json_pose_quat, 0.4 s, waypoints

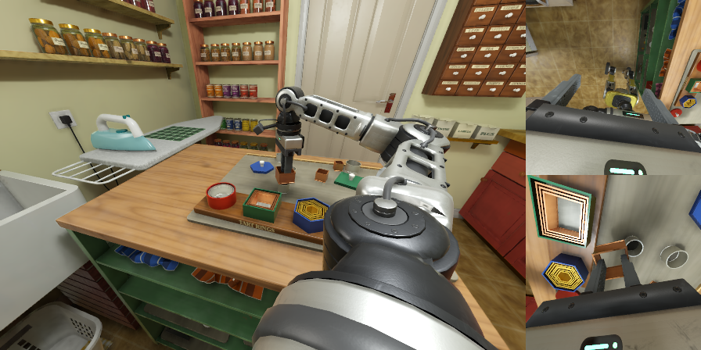R 274 -536 122, -1 0 -100, 64 -77 -1, 28. L 366 170 456, 0 0 -100, 0 -100 0, 110. Base. Head -59 30. Camera 86 -78 385, 44 -75 -49, -86 -51 0
{"right": {"position": [0.274, -0.536, 0.122], "rotation": [0.004, -0.939, -0.343, 0.006], "gripper": 0.028}, "left": {"position": [0.366, 0.170, 0.456], "rotation": [0.001, 1.000, 0.001, 0.001], "gripper": 0.110}, "base": [0.000, 0.000, 0.000], "head": [-1.034, 0.517]}

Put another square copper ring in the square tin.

{"right": {"position": [0.286, -0.465, 0.127], "rotation": [0.008, -0.982, -0.188, 0.004], "gripper": 0.029}, "left": {"position": [0.365, 0.170, 0.456]}, "head": [-1.033, 0.517]}
